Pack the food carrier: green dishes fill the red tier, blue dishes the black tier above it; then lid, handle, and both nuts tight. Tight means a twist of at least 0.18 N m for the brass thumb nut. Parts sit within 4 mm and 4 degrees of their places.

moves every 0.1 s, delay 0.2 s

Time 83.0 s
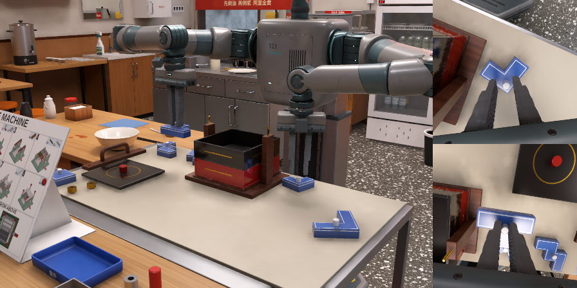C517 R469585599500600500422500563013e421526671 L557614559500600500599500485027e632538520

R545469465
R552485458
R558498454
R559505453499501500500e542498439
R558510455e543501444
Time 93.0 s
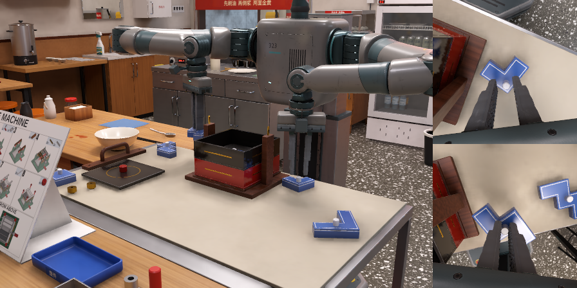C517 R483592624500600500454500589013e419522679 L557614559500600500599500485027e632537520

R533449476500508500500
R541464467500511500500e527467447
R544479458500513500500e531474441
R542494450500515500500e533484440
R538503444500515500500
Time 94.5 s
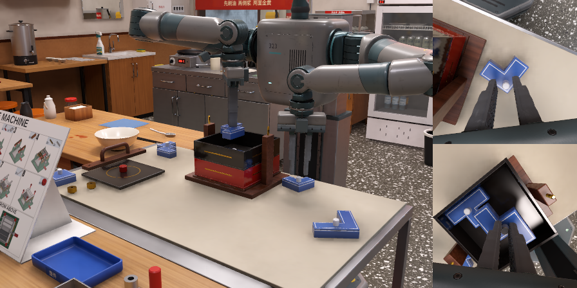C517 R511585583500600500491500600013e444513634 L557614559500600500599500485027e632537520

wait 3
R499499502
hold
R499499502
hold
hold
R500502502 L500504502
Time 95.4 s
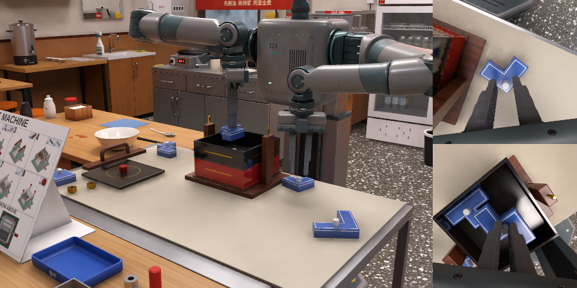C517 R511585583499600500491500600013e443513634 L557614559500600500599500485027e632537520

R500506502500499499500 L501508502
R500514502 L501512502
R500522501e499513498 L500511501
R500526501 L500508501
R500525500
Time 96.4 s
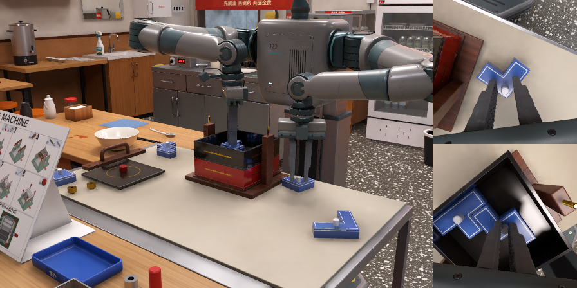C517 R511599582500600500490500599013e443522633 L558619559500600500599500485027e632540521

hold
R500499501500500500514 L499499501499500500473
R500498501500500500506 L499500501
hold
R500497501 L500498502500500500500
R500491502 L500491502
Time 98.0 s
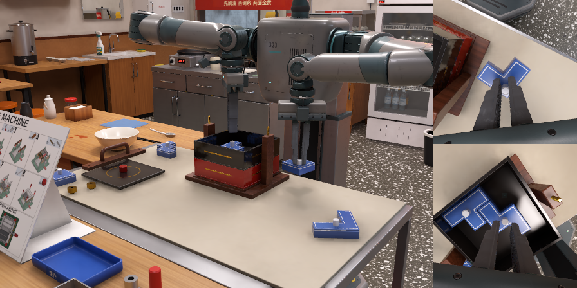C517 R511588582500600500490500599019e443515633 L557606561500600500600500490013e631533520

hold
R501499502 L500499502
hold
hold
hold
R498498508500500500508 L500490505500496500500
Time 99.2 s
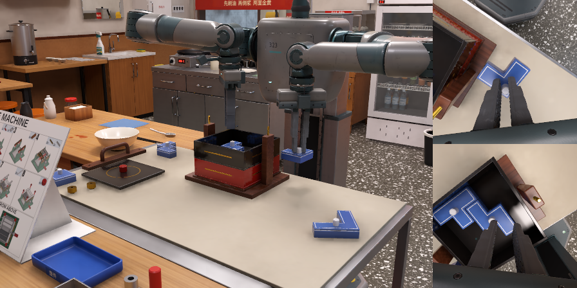C517 R507586593500600499486501599027e435513644 L557594565500600500599500511013e627524520

R460514563501494500500 L486468528500454500500
R457525559501494500500 L482475527501449500500
R454531555501494500500e471528574 L478477523501448500500e465470507
R451533552501494501500e476528580 L474477519501447500500e467468508
R448533549501494501500e481528584 L472478515500448500500
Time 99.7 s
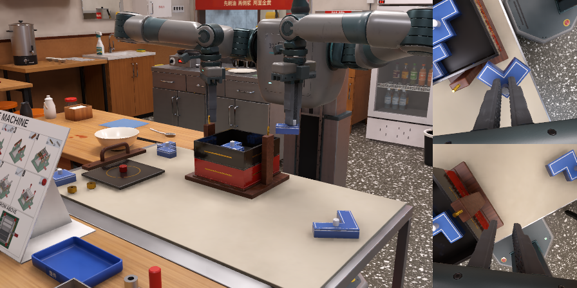C517 R491591620500600499477501597027e421520674 L552579577500600500572500569013e614510522

R445534546500494501500e488527588 L470488512500451500500
R443533542500494501500 L471501507500456501500
R445531535500494501500 L476519504500466501500
R450528528501495501500 L483531501500475501500
R463522519 L491532500500486501500
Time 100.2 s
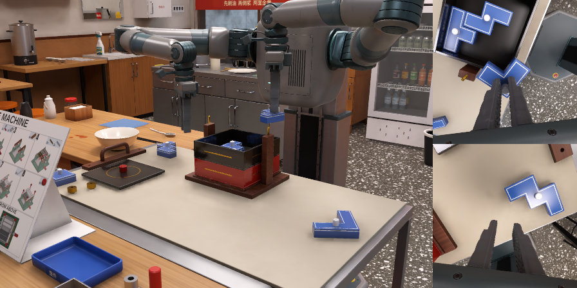C517 R470604639500600499469501595027e416529704 L540574582501600500513500599013e603501525

R475515512500498501500 L497525499
R488508506 L500514500
hold
hold
hold
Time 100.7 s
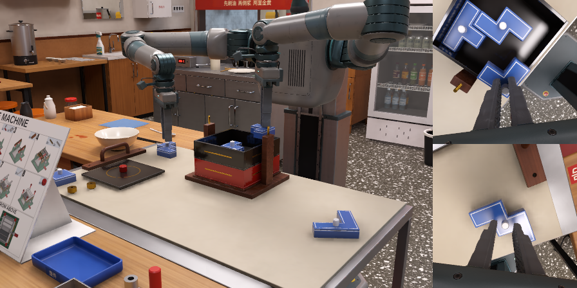C517 R454614647500600500464501593027e418535724 L535585582500600500491500600013e597507524

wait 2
L502499500
R502498499 L503499499
R502498498
L503499499
R502499499
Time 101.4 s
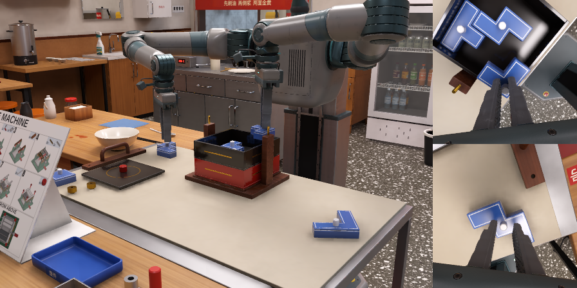C517 R454614647500600499465500593027e418535724 L535586582500600500491500600013e597507524

hold
hold
R502504501 L502502500
R502508501 L502506500
R502512501 L502515500
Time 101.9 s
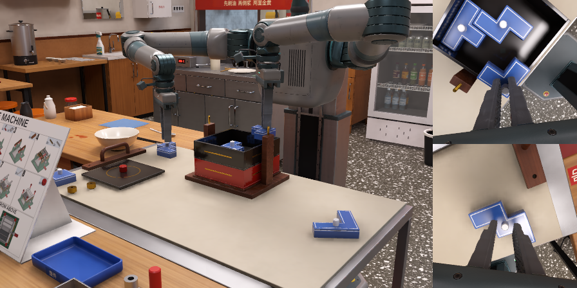C517 R454614647500600499465500594027e418535723 L536586582500600500491500600013e597507524

R501512500 L502522500
R501508500 L502526500e495516498
L502525500
L503521501500500500500
L503516501
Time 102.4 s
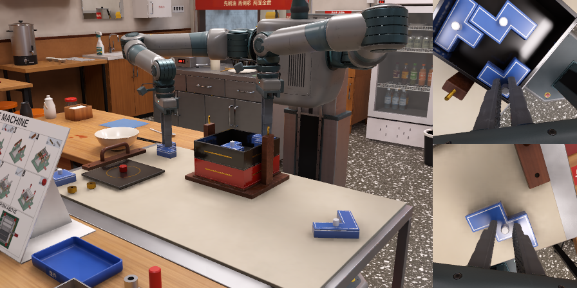C517 R454619647500600500464500593027e418537723 L536595582500600500491500600013e596513523

L503510501
hold
hold
hold
R501500500500500500473 L501500500500500500515
L501499500500500500506
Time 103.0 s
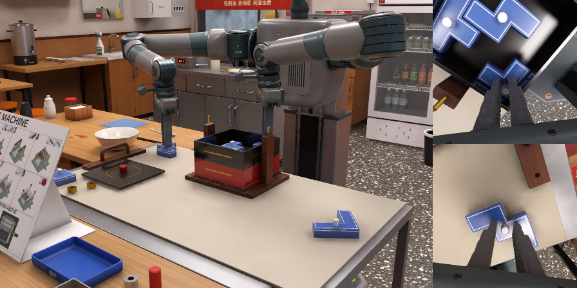C517 R454618647500600499465500593027e418537723 L537599582500600500491500600013e595516523

hold
R501499500 L501497500
R502491500e500494497 L501491500
R502481499e499489497 L501482500
R504468497500503500500 L502472501
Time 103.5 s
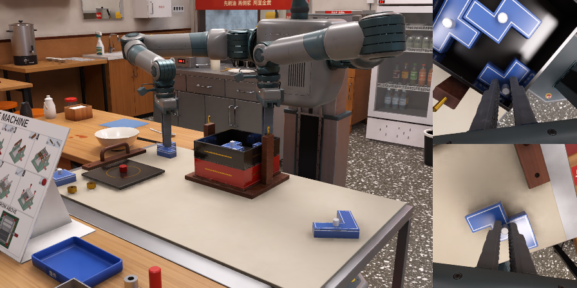C517 R454618647500600500465500594013e418537723 L536599582500600500491500600019e595515523

R506461496500505500500 L502468501
R506468497501505500500 L502475501
R504482498
L501496500
hold
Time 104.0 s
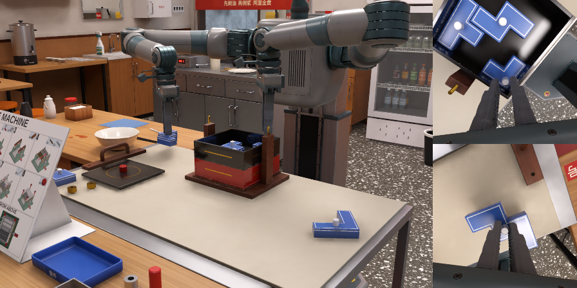C517 R456607646500600500469500595013e418531722 L537589582500600500491500600019e597509524

hold
hold
hold
hold
R501499501
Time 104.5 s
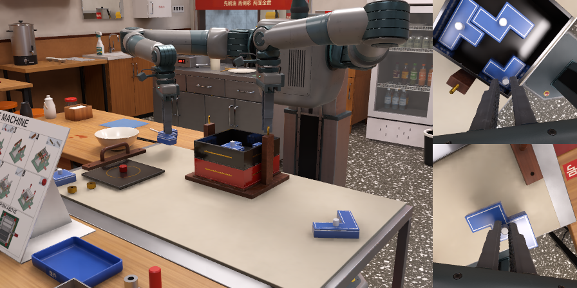C517 R456606646500600500469500595013e418531721 L537588582500600500491500600019e597509524

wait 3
R507492495499507500500 L506497496500503500508
R514485488500516500500 L511494490500507500500
R523476478500528501500 L521490478500514500500e537499495
R530469470500536501500 L530489467500520500500
R536463464500543500500e500473441 L539496454500527500500
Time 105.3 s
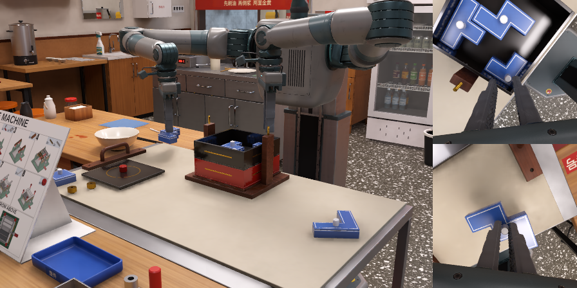C517 R458604644500600500480500598013e418530719 L538587580500600500496500600027e600509524

R539460462500547500500 L543506446500533500500
R540458461500550500500 L542515440500536500500
R540458461500551500500 L539520438499537500500e569529504
R540458461500551500500 L534522436499537500500e560525507
R539459462499550500500 L530523435499537500500e549521509
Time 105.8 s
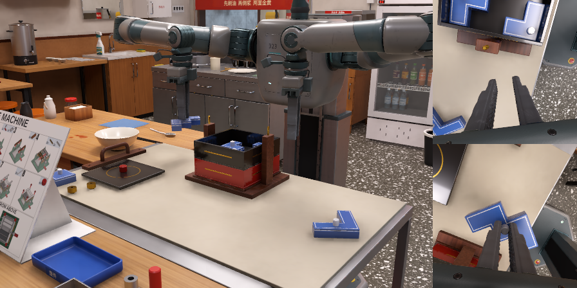C517 R475586626500600501552500585013e419516689 L555590555500600501544500590027e634518522

R539461462499550500500 L526523434499537499500e538519508
R539464462499550500500 L522523432499537499500e528516507
R541475460500553500500e532464448 L517522430499537500500
R543486458500555500500e535469447 L512523429499537500500
R544495456500557500500e537473447 L507522428498537500500
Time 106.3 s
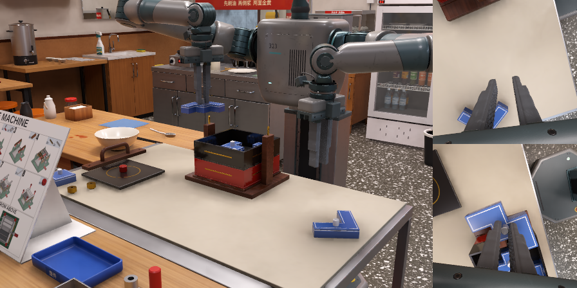C517 R490571610500600500594500533013e426502670 L565599529500600501582499558027e649525525

R544499455499557500500e540478449 L504523428498537500500
R544501456499558500500e543480451 L500522434498533500500
R544503456499558500500 L497521444499528500500
R543509458499556500500 L495517460498520500500
R540515461499552500500 L495513474498513501500
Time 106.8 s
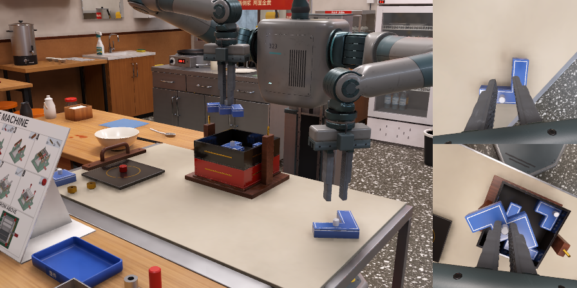C517 R511570588500600501582501443013e447488642 L568610496500600501600499505027e647530524

R532525469499542500500 L496506487498507501500
R523533478499531500500
R512533489499518500500 L498499500499501500500
R505527496
R500515500
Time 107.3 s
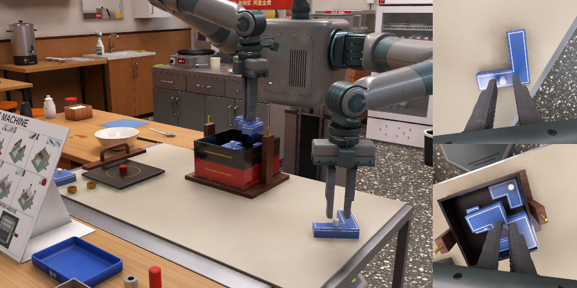C517 R524581575500600501537501407013e461489627 L567614489500600500600500493027e644532523

hold
hold
hold
hold
hold
R499499502 L499498502
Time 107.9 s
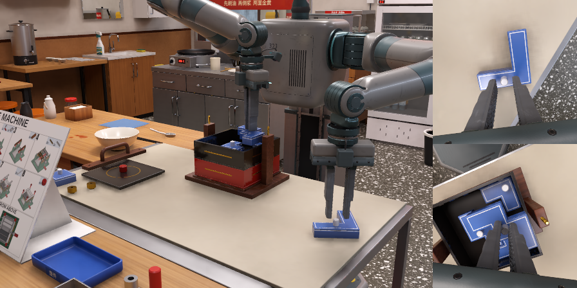C517 R524585574500600500535500406013e461491626 L567614489500600500600500493027e644532523

R498499502 L498498502
hold
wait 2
R499501502 L500503502
R499505502 L500507502
R499514502 L500511502
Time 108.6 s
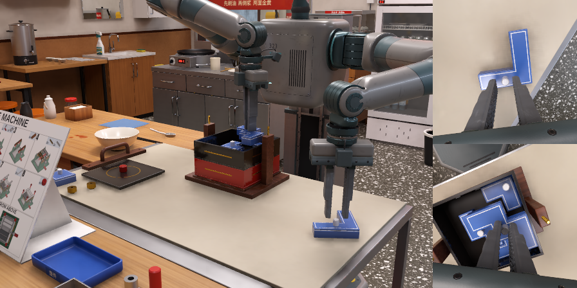C517 R523585575500600500535500406013e461491626 L566614489500600500600500493027e644532523

R500521502 L500512501
R500520502 L500508501
R500516502
R500513502
R500514502
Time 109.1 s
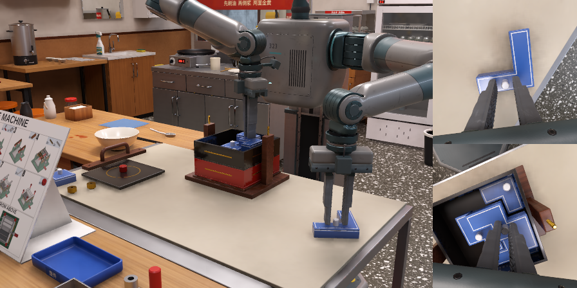C517 R523592575500600500535500406013e461495624 L566619489500600500600500493027e643534523

R500514501
R500513501
hold
R500503501
hold
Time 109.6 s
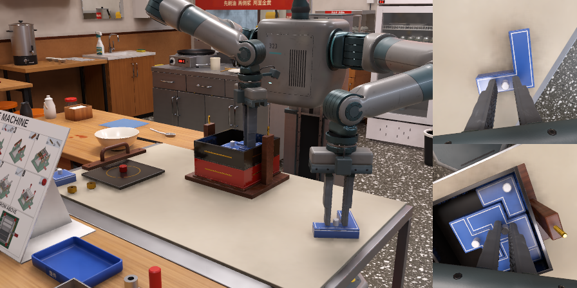C517 R523598575500600500535500406013e461498623 L566619489500600500600500493027e643534523

hold
R500499501500500500514 L500500501500500500473
R500498501500500500506
hold
R500497502 L500498502
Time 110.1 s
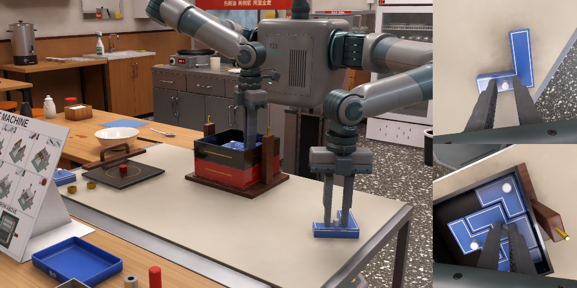C517 R523599575500600500535500406014e461499622 L566619489500600500600500493026e643534523

R500491502 L500491502
R500482502 L499480503
R500472502 L498466505500498500500
R500468502 L497459508500496500500
R500475502 L498468507500496500500
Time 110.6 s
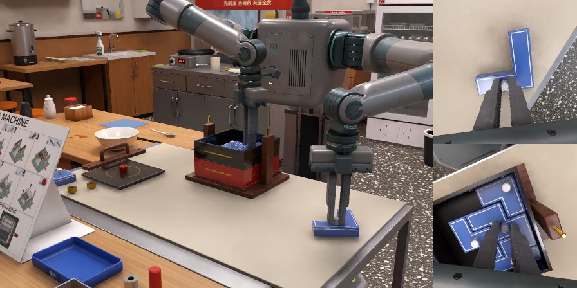C517 R523595574500600500535500406019e461496624 L566615489500600500600500493013e644532523

L499482505
hold
R500499500
hold
hold
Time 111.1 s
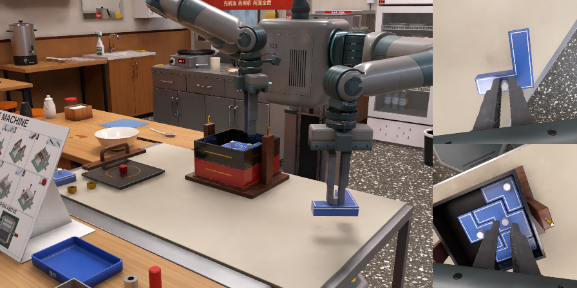C517 R523588575500600500535500406019e461493626 L566606491500600500600500497013e645529523

hold
R500499502
R500499502e502498499
hold
hold
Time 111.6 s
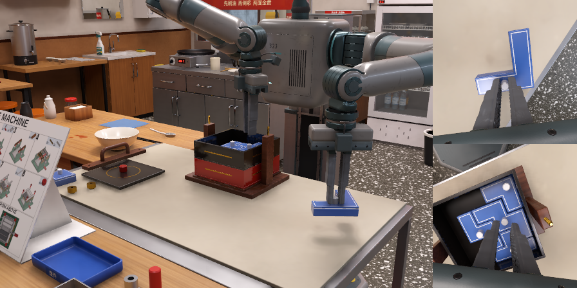C517 R523588575500600500535500406019e461493625 L566606491500600500600500496013e645529523

L500498502
hold
hold
R494499502499500500508 L496491509500494500500
R486499502 L492484519500488500500
R471499502 L486473532500480500500
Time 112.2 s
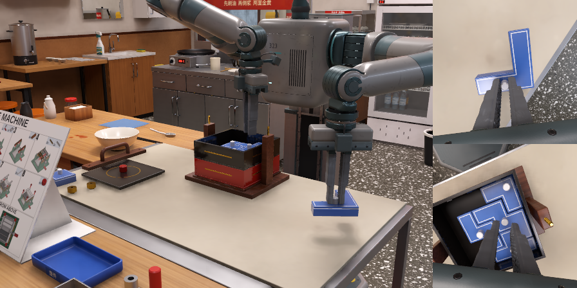C517 R523588575500600500535500406023e461492626 L566606492500600500600500498013e645529523

R456500503500499501500 L481465542500474499500
R441502503 L477458550500468499500e486480498
R431505502 L475454555501465499500e483477498
R426507502499500501500 L474453558501463500500e482473499
R424509503 L474452558501462500500
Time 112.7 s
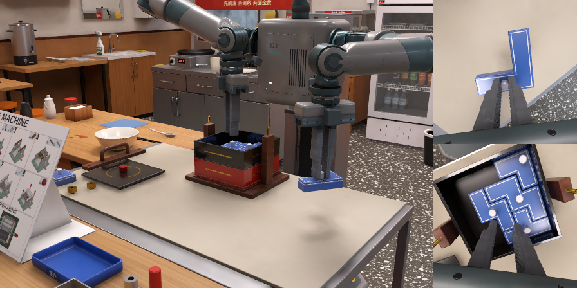C517 R507588575499600500536500407027e453493632 L559594506500600499595500532013e643524523

R424509503499500502500 L475453558501462500500
R423510502 L475454558501462500500
R423512503 L474463561501461500500
R424513503499500502500e478517525 L472472563500460500500e461470502
R424514503e481517522 L470482567500457500500e455470503
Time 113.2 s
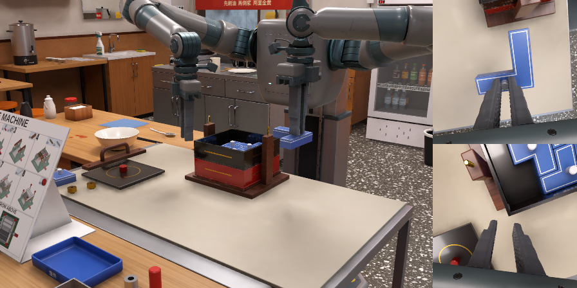C517 R474593576498600499536500407027e438500647 L548574531500600499563500578013e634512523

R424515502499500502500e484518519 L469488569501455500500e450469506
R424515502e486520516 L468491572501453500500e445469509
R424514502499500502500 L468492572501453500500e442468513
R424514502 L468492572501453500500e440466518
R424513502499500502500 L468492572501453501500
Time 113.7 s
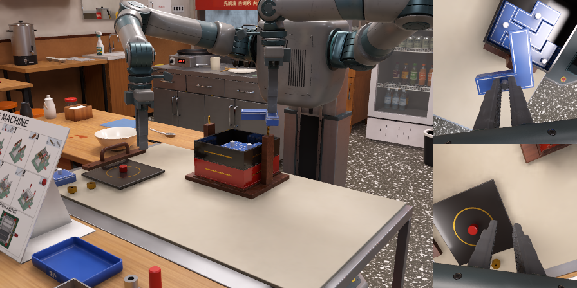C517 R437600577497600499536500407027e428509659 L534567563501600499495501600013e610495527

R425514502499500502500 L469494570501455501500
R425514502 L471499566500457501500
R425514502499500503500 L475513556501463500500
R427514501 L481528545501470501500
R435514500 L488541529501481501500e462507511
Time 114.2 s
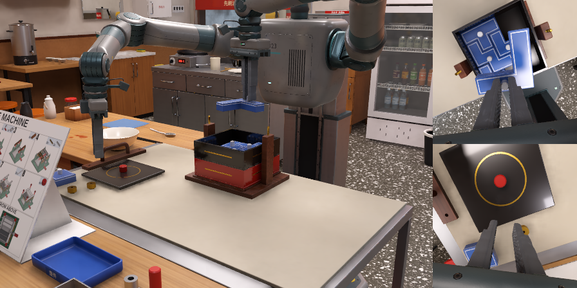C517 R404607578496600498536500407027e426519661 L521567591501600499435501576013e584481539

R446514499499500502500 L495545515
R462512499 L499539505
R475509499 L501527502
R488504499 L501514501
L502505501
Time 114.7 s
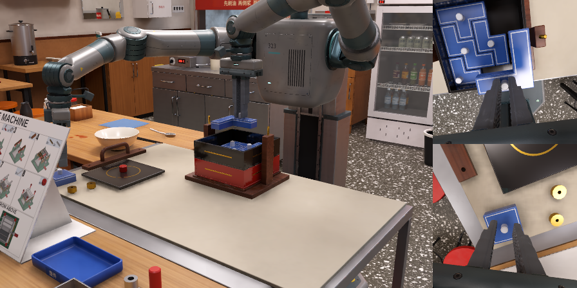C517 R382613579495600498536500407027e428528654 L518583599501600500423500564013e573485541

hold
hold
hold
L501499500
hold
R503498500 L502499500
